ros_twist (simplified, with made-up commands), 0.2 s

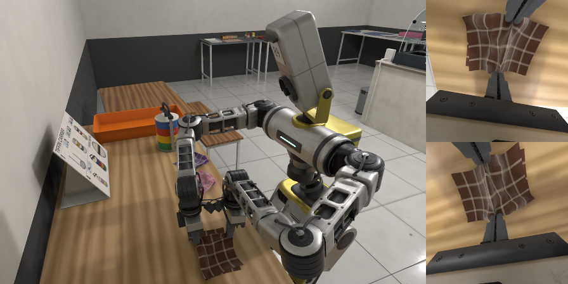R 440 2 73, -8 2 -100, 22 98 0, 2. L 331 27 74, 8 -1 -100, -22 -98 0, 3. Base. Camera 653 584 760, -38 -79 -48, -90 43 0

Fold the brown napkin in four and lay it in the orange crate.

right_twist: {linear: {x: 0.006, y: -0.005, z: 0.123}, angular: {x: 0.00, y: 0.00, z: -0.03}}
right_gripper: {position: 0.003}
left_twist: {linear: {x: 0.009, y: 0.000, z: 0.124}, angular: {x: -0.01, y: 0.01, z: -0.05}}
left_gripper: {position: 0.000}
cmd_vel: {linear: {x: 0.000, y: 0.000}, angular: {z: 0.00}}
